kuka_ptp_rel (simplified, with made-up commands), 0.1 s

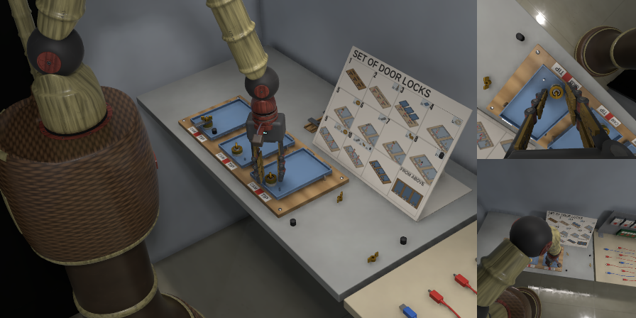R joints 19 22 45 96 1 17 -80, 476 -154 877, 0 1 -100, -86 51 0, 41. Torso joints 353. Base. Camera 86 -1443 1959, 19 77 -61, 95 -31 -10

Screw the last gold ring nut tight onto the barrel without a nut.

PTP_REL {A1 0.05, A2 -0.31, A3 0.25, A4 0.11, A5 0.32, A6 -0.41, A7 -12.52}
